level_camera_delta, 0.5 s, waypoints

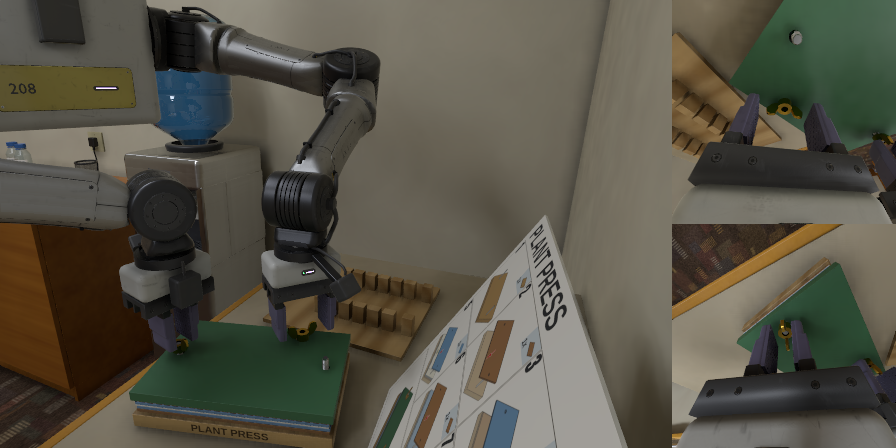R -207 309 475, 0 100 0, 61 0 79, 20. L -44 314 511, 1 100 0, -91 1 -41, 57. Base. Camera 392, 0 32 95, 100 0 0

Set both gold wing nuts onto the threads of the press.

R500500500 L500508500500499500460
